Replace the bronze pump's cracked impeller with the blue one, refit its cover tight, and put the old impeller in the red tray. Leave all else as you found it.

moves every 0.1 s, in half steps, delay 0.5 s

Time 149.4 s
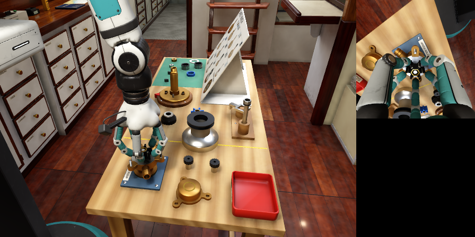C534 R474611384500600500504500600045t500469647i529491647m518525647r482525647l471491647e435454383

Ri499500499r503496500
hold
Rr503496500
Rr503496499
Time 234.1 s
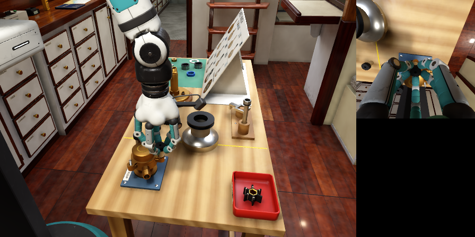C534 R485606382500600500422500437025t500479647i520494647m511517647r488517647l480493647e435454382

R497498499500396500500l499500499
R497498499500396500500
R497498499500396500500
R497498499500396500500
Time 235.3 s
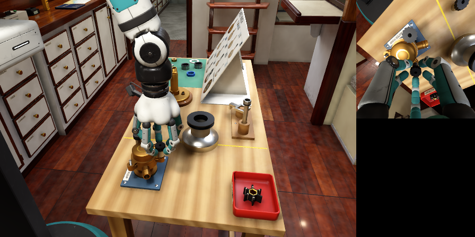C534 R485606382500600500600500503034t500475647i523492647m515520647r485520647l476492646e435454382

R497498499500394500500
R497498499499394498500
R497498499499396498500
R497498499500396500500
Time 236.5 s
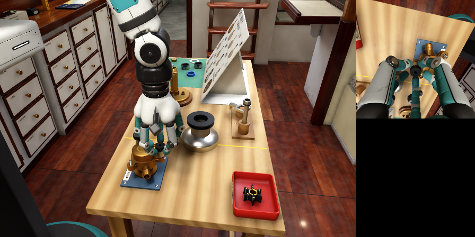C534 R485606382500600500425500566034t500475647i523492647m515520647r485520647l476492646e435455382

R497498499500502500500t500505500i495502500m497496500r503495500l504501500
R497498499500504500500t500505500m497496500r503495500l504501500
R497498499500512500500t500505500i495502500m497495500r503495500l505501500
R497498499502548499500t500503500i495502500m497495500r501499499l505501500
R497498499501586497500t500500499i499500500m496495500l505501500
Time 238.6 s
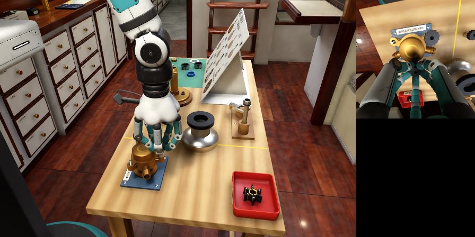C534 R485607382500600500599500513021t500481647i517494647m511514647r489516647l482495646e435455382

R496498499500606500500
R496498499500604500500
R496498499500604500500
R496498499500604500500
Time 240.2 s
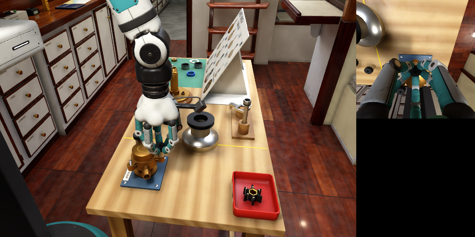C534 R485607382500600500412500452021t500481647i517494647m511514647r489515647l482494646e436455382

R498498501502452499500m500501499r499501499
R497498499501414497500t500499499i500499499m500501499l499500499
R497498499499398498500t500497500i502498499m501502499r498502500l497499500
R497498499500396500500t500495500i505497499m504505499r497505500l494498500
R497498499500396500500m504505499r497504499l495499500
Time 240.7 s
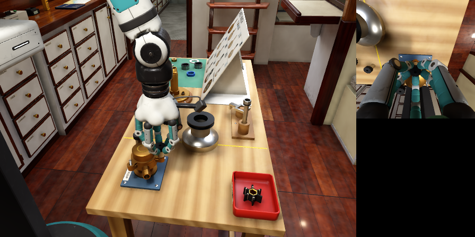C534 R485606382500600500415500447025t500479647i520494647m512516648r488516648l481493647e436455382

R497500497500396500500t500498500i503499500m502503500r498502499l498499500
R497498499500396500500
R497498499500396500500m500499500
R497498499500396500500
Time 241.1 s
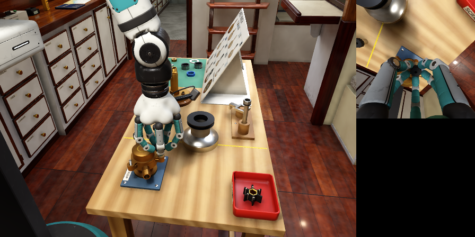C534 R485606382500600500461500408028t500477647i521494647m513518647r487518647l479493646e435454382

R497498499500396500500
R497498499500396500500
R497498499500396500500m499500500
R497498499500396500500
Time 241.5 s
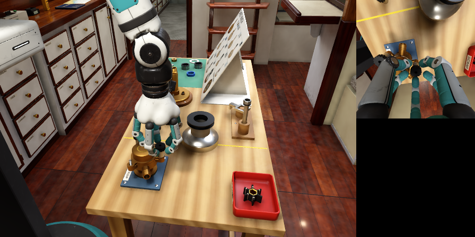C534 R485607382500600500539500408035t500475647i524492646m515521647r485520646l476492646e435455382

R499498498500396500500
R499498498500396500500
R497498499500396500500
R497498499500396500500
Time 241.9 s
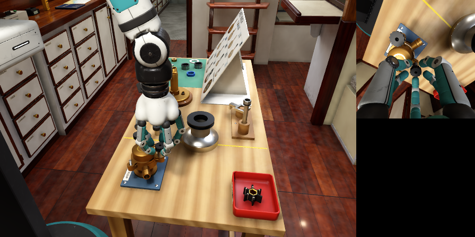C534 R485607382500600500593500464035t500474647i524492646m515521646r485520646l476492646e435455382

R497498499500396500500
R497498499500396500500
R497498499499396498500
R497498499501394497500
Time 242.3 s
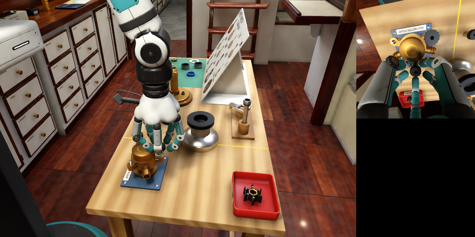C534 R485607382500600500591500542035t500474647i524492646m515521646r485520646l476492646e436455382

R497498499500394500500
R497498499500396500500
R497498499500396500500
R497498499500396500500
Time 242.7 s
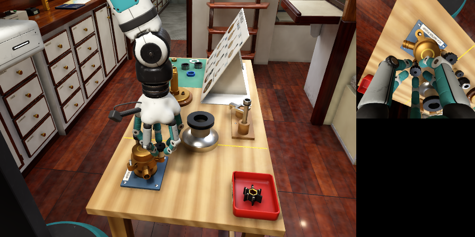C534 R485607382500600500534500594035t500474647i524492646m515521646r485520646l476492646e436455382

R497498499500404500500
R497498499499440498500
hold
R497498499500498500500
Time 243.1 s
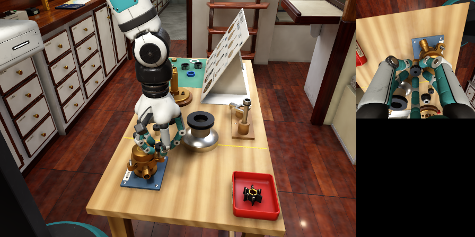C534 R485607382500600500455500590035t500474647i524492646m515521646r485520646l476492646e435455382

hold
hold
Rt500502500i499500500m500499500r501500500l501501500
R497498499500502500500t500505500i496501500m498496500r503497500l504502500
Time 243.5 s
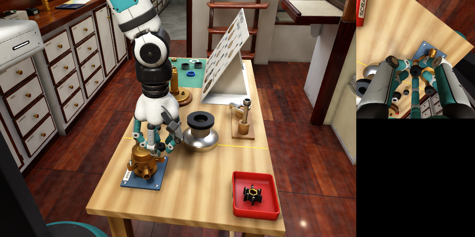C534 R485606382501600500414500551035t500474647i524492646m515521646r485520646l476492646e435454382

R497498499500504500500t500505500
R497498499500514500500t500505500i496501500m497496500r502497500l504501500
R497498497500548500500t500505500i495501500m497496500r502496500l504501500
R497498497502584499500t500501499i496501500m497496500r502496500l504501500
R497498499502602499500t500500499i495502500m499500500r503496500l499500500
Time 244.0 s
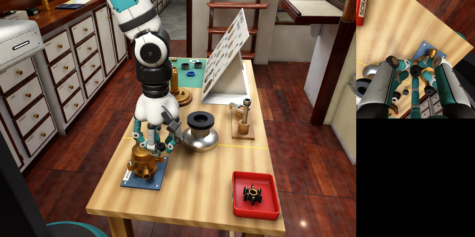C534 R485607382500600500415500552034t500475647i524492646m515520646r485520646l477492646e435455382

R497500499500604500500t500505498i496502498m497496498r502497498l504501498
R497500499500604500500t500512495i488505493m492490493r507490493l513504493
R497500499500604500500t500517491i481507487m487483487r512483487l521506487
R497498499500604500500t500517490i479508486m486482486r513481486l522506486
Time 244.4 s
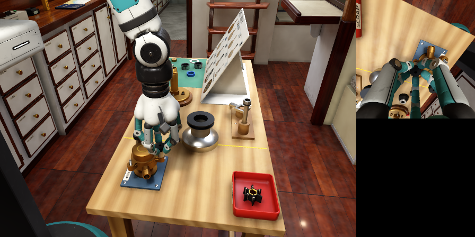C534 R485606382500600500431500572024t500481647i519493647m512516647r488517647l480494647e435455382

R498498501500604500500t500516491i480507487l521506487
R498498501500606500500r512481487
R497498499500606500500l520507488
R497498499502604499500i481508488r511481487
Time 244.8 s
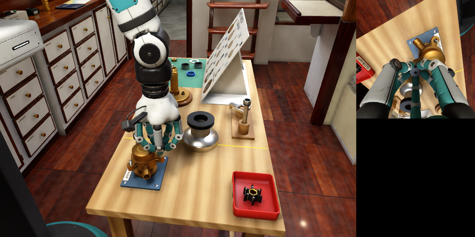C534 R485607382500600500504500600022t500482647i517494646m511515646r489516646l482494646e435455382

R497498499502604499500
R499498498500604500500
R499498498500604500500
R497498499502604499500
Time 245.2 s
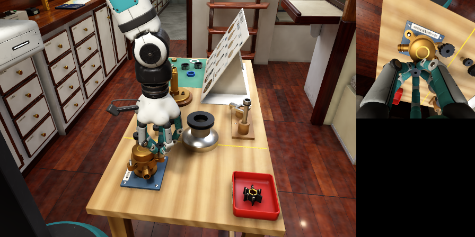C534 R485607382500600500575500567021t500483646i517493646m511515646r489516646l483494646e436455382

R497498499502604499500
R497498499500604500500
R497498497500604500500
R497498497500606500500
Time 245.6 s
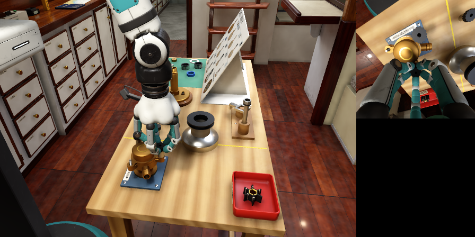C534 R485607382500600500599500484021t500483646i517494646m511515646r489516646l482494646e436455382

R497498497500606500500
R497498497500604500500i481509488m488481487
R497498497502604499500
R495498497502604499500
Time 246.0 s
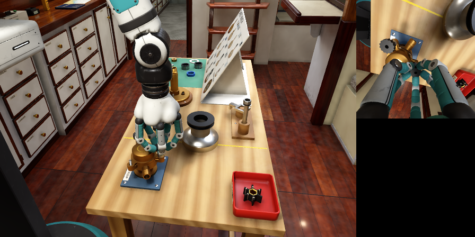C534 R485607382500600500565500424021t500483646i517494646m511515646r489516646l482494646e436455382

R496498499500604500500
R496498499500604500500
R497498499500598500500i481509487m486483487r509480487
R497498497500562500500
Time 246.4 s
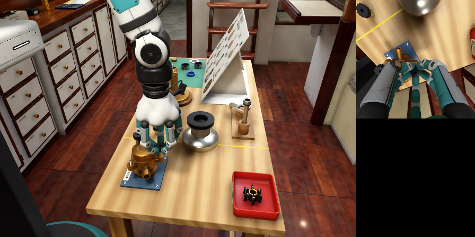C534 R485607382500600500491500400021t500482646i517494646m511515646r489516646l483494646e436455382

Ri481510487m484484487r507478487l520503489
Ri482512487m482485487l520500489
hold
Rt500512494i486508491m487488491r507484491l516501492
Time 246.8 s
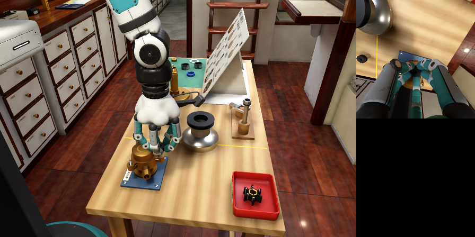C534 R485607382501600500423501437021t500482646i517494646m513513646r491517646l483496645e436455382

Rt500504498i495503497m495496497r502494497l506500497
Rt500500499i501500500m501500500r500501500l500501500
Rt500500499m501501500l499500500
Rt500500499i501501500r499500500
Rt500500499m500501500r499500500
Rt500498500i503500500m501503500r498502500l498499500
Rt500493500i507499500m503507500r494505500l494496500
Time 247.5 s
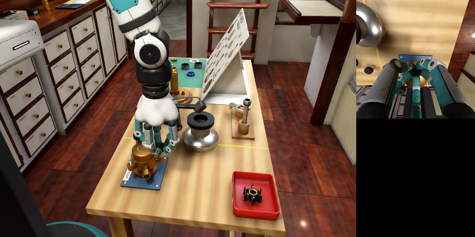C534 R485607382501600500413501451021t500481647i516491646m514512646r491517646l481497646e436455382

Rt500490500i510499500m503509500r493506500l490494500
Rt500493500i507500500m502507500r495504500l493495500
Rt500497500m500505500l497497500
hold
Rr499500500
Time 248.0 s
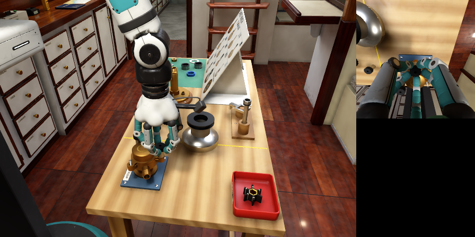C534 R485607382500600500413500451027t500478646i519491646m516515646r489519646l479497646e436455382

hold
hold
R497490499t500501500
R497482499t500505498i494502498m496495498r504495498l506502498
R497476499t500501500i500500501m500500501r500500501l500500501
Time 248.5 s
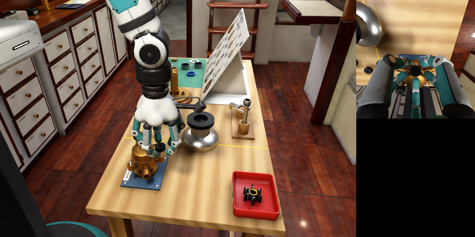C534 R485607382500600500413500451042t500470647i527491646m517523646r483524646l472491646e436455382

R496472501500496500500t500503499i496502499m498497499r502497499l504501499
R497470509500476500500t500498501i503499501m501502501r499502501l498499501
R496472520500452500500
R492484540500424500500
R490494560500400500500
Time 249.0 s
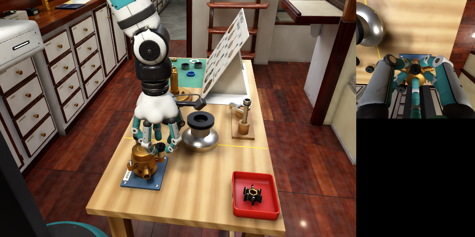C534 R485605382501600500413501451038t500473646i525492646m516522645r484522645l474492645e435454382

R488504575500390500500
R487510584500388500500
R485522585500388500500
R486532582500388500500
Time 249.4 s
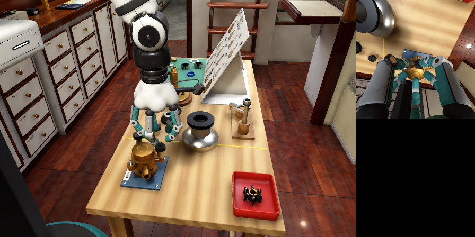C534 R485599385501600500429500430040t500472646i526491646m516522646r484523646l474491646e431450383

R487538578503388501500
R489538573503388501500
R490534560502390499500
R492530547502394499500
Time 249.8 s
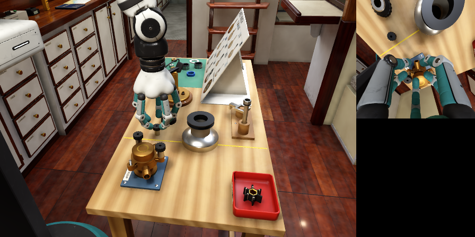C534 R482602405500600499515499401040t500471646i527491646m516523646r484523646l473491646e431451395

R492526528502412499500
R496522514502436499500
R497514503500466500500
hold
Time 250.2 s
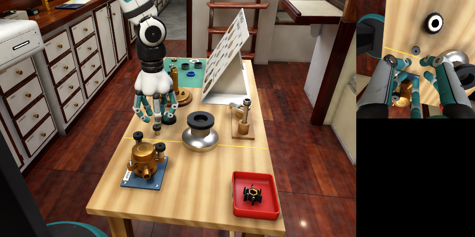C534 R480609420500600500579500439040t500471646i527491646m516523646r484523646l473491646e434456403

R497498499
hold
hold
hold
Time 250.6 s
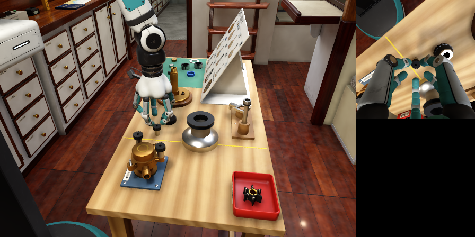C534 R479615426500600500600500493040t500471646i527491646m516523646r484523646l473491646e436461408

hold
R496508499
R496520499
R496528499
R497526499
R497518499
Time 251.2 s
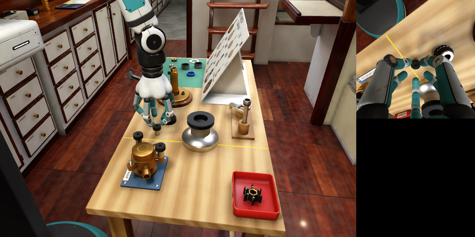C534 R479615426500600500600500494040t500471646i527491646m516523646r484523646l473491646e436462409

R497510499
R497504499
hold
hold
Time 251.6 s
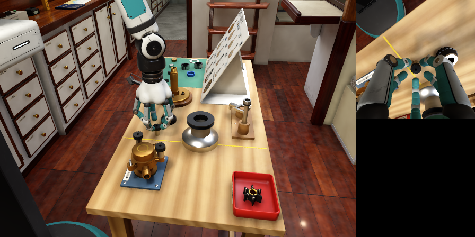C534 R479620426500600500600500494040t500471646i527491646m516523646r484523646l473491646e438465410

hold
Rt500503500i497501500m499498500r501497500l503501500
Rt500505500i496502500m498496500r502496500l504501500
R496498499i496502500
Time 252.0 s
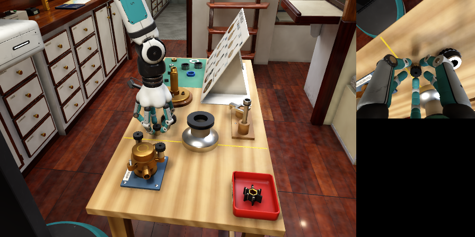C534 R479623426500600500600500494040t500471646i527491646m516523646r484523646l473491646e440467410

Rt500505500i496502500m497496500r503496500l504501500
Rt500505500i495501500m497496500r503496500l504501500
Rt500505500i495501500l504502500
Rt500505500i495501500m497496500r503496500l504502500
Rt500505500i495502500m497496500r503496500l504502500
Rt500499500i495502500m500500499r500500499l505501500
Rt500502499i498501499m498497498r502497498l502500499
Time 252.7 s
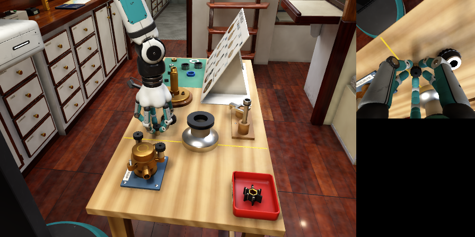C534 R478623426500600500600500494031t500477646i523493646m514519646r486519646l477492646e440467410

Rt500505497i494502496m495493496r505493496l507502496
Rt500509495i490503493m492489494r508489494l511504493
Rt500510495i488504493m492489493r509489493l512504493
hold
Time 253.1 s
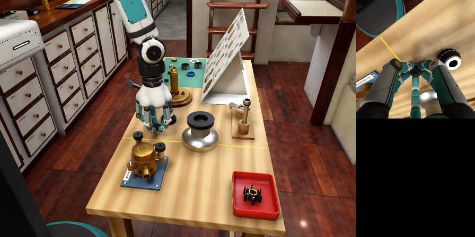C534 R478623426500600500600500494024t500481647i518494647m512517647r488517648l480494647e440467410

Rm492489493r508489493
hold
Rm491490494
hold
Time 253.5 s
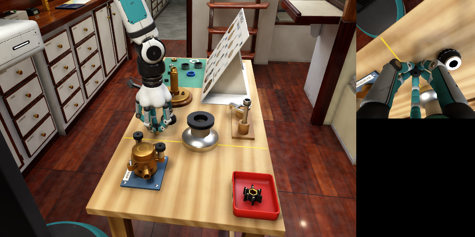C534 R478623426500600500600500494022t500482646i517494646m512516647r488516647l482494646e440467410

hold
hold
hold
hold
R497492499
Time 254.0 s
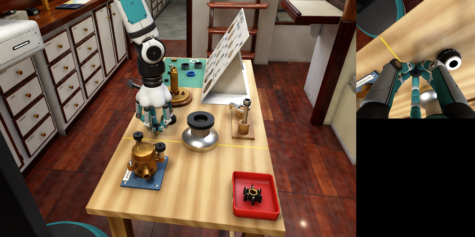C534 R478623426500600500600500494022t500482646i517494646m512516647r488516647l482494646e440467410

R497484497499496498500
R498472494499478498500
R496464489500458500500
R492456475500436500500
R487450460500418500500
R486442448500412500500
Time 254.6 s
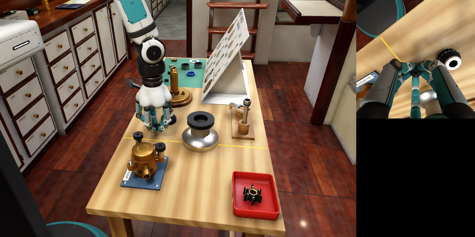C534 R478622426500600500600500494022t500483646i517494646m512516647r488516647l482494646e439466410

R485436440500412500500
R483434434500412500500
R481436433498412501500
R480448431498414501500
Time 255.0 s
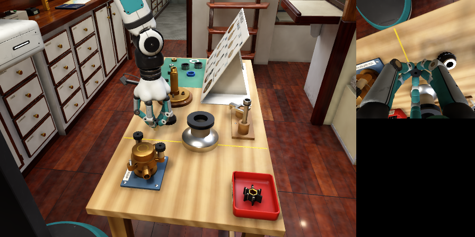C534 R478615423500600500597500525022t500483646i517494646m512516647r488516647l482494646e436460407

R480468424498418501500
R479486421498420501500
R479498421500420500500
R479504421500420500500
